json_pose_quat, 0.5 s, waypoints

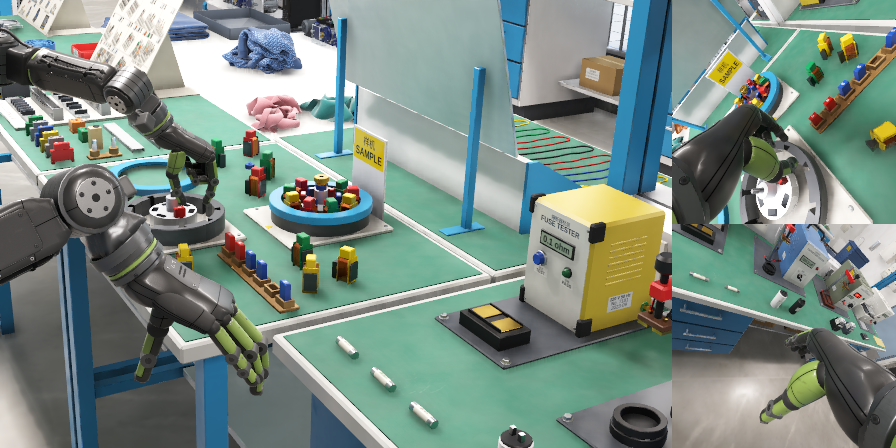R 380 -401 193, 1 0 -100, 99 -16 1, 96, tips 15 -12 123, 21 106 124, 4 106 125, -13 107 122, -28 104 102. L 415 360 97, 0 1 -100, -100 -7 -1, 14, tips 15 -26 124, 16 -68 126, 6 -43 74, -10 -40 66, -22 -39 59. Base. Camera 335 -1310 733, 18 91 -38, 98 -18 3
{"right": {"position": [0.380, -0.401, 0.193], "rotation": [0.001, 0.760, 0.649, 0.004], "gripper": 0.096, "thumb": [0.015, -0.012, 0.123], "index": [0.021, 0.106, 0.124], "middle": [0.004, 0.106, 0.125], "ring": [-0.013, 0.107, 0.122], "little": [-0.028, 0.104, 0.102]}, "left": {"position": [0.415, 0.360, 0.097], "rotation": [0.007, -0.731, 0.682, 0.003], "gripper": 0.014, "thumb": [0.015, -0.026, 0.124], "index": [0.016, -0.068, 0.126], "middle": [0.006, -0.043, 0.074], "ring": [-0.010, -0.040, 0.066], "little": [-0.022, -0.039, 0.059]}, "base": [0.000, 0.000, 0.000]}

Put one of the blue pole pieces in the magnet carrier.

{"right": {"position": [0.381, -0.401, 0.192], "rotation": [0.000, 0.760, 0.649, 0.004]}, "left": {"position": [0.473, 0.248, 0.090], "rotation": [0.004, -0.504, 0.864, 0.004], "index": [0.015, -0.067, 0.125], "ring": [-0.010, -0.040, 0.065], "little": [-0.021, -0.040, 0.059]}}
